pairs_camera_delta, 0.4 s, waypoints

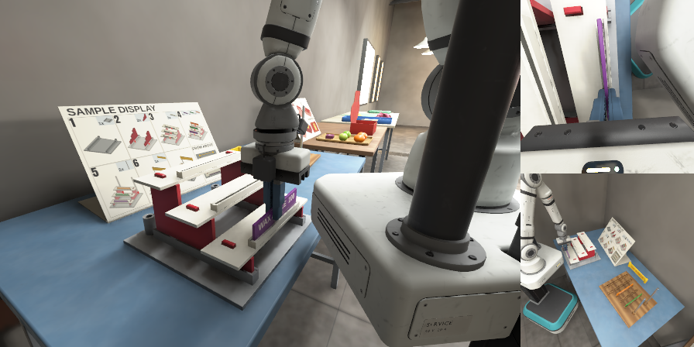R 25 70 435, 1 93 36, 85 18 -49, 4. Base. Camera 1100, 1 -95 -32

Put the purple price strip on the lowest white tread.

position x=+1 y=+7 z=+4 rotation rx=-1.8 ry=-0.3 rz=+0.9 grip=-4 | base forward=+0 left=+0 turn_left=+0.0
